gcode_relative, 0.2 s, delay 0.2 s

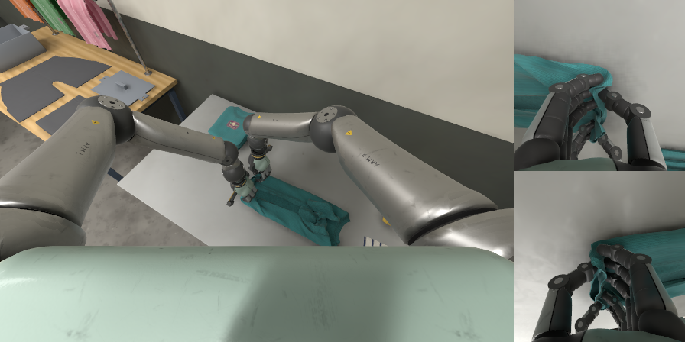R 532 -10 819, -13 -3 -99, -52 -85 10, 1, tips 0 -6 141, 23 5 143, 0 13 146, -23 5 144. L 439 49 819, 4 -13 -99, 51 85 -9, 2, tips 0 6 141, 23 -4 143, 0 -13 146, -23 -7 144. Base. Head 0 60. Camera 121 1 1586, 50 0 -87, 0 -100 0

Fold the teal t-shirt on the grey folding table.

T1 G91 G1 X-3.3 Y-6.1 Z12.6 A1.5 B-0.6 C0.0 S0.0
T1 M100 (index) 0.0 -0.9 -0.1
T1 M100 (ring) 0.0 -1.1 0.2
T2 G91 G1 X-2.9 Y-4.6 Z13.2 A1.5 B-0.8 C0.1 S0.0
